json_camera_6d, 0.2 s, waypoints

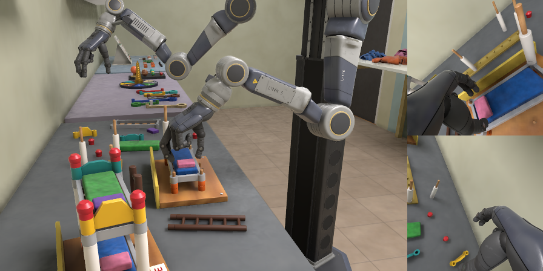R -374 -221 1226, 0 95 32, -62 25 -74, 87, tips 15 -4 124, 24 98 125, 6 98 125, -10 41 66, -21 39 60. L -48 48 887, 0 95 32, 98 -6 18, 53, tips 15 -13 124, 24 -80 126, 6 -80 125, -10 -40 65, -22 -40 57. Base. Camera 426, -1 -95 -32
{"right": {"position": [-0.374, -0.221, 1.226], "rotation": [0.783, 0.197, -0.589, -0.621, 0.253, -0.742], "gripper": 0.087, "thumb": [0.015, -0.004, 0.124], "index": [0.024, 0.098, 0.125], "middle": [0.006, 0.098, 0.125], "ring": [-0.010, 0.041, 0.066], "little": [-0.021, 0.039, 0.060]}, "left": {"position": [-0.048, 0.048, 0.887], "rotation": [-0.189, -0.309, 0.932, 0.982, -0.063, 0.178], "gripper": 0.053, "thumb": [0.015, -0.013, 0.124], "index": [0.024, -0.080, 0.126], "middle": [0.006, -0.080, 0.125], "ring": [-0.010, -0.040, 0.065], "little": [-0.022, -0.040, 0.057]}, "base": [0.000, 0.000, 0.000]}

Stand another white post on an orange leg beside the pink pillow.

{"right": {"position": [-0.374, -0.221, 1.226], "rotation": [0.784, 0.196, -0.590, -0.621, 0.253, -0.742], "gripper": 0.087, "thumb": [0.015, -0.004, 0.124], "index": [0.024, 0.098, 0.125], "middle": [0.006, 0.098, 0.125], "ring": [-0.010, 0.041, 0.066], "little": [-0.021, 0.039, 0.060]}, "left": {"position": [-0.061, 0.012, 0.873], "rotation": [-0.188, -0.309, 0.932, 0.982, -0.065, 0.177], "gripper": 0.048, "thumb": [0.015, -0.017, 0.124], "index": [0.024, -0.076, 0.126], "middle": [0.006, -0.076, 0.125], "ring": [-0.010, -0.040, 0.065], "little": [-0.021, -0.039, 0.059]}, "base": [0.000, 0.000, 0.000]}
